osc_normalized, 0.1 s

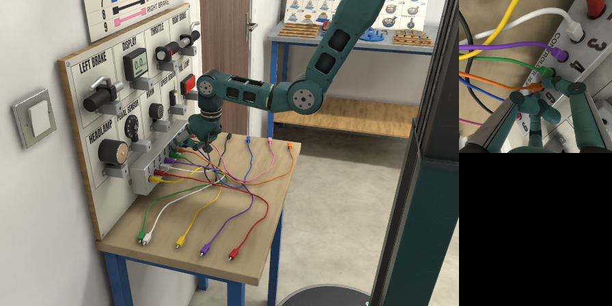R 570 -35 902, 67 0 -74, 74 0 67, 32, tips 0 29 107, 19 11 151, -20 11 151. Base. Camera 116 970 1511, 25 -83 -50, -96 -29 0

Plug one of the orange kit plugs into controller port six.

[-0.037, 0.052, 0.018, 0.001, 0.011, -0.001, 0.54, 0.000, 0.000, 0.000, 0.000, 0.000, 0.000, 0.008, -0.003, 0.005, 0.000, 0.000, 0.000]
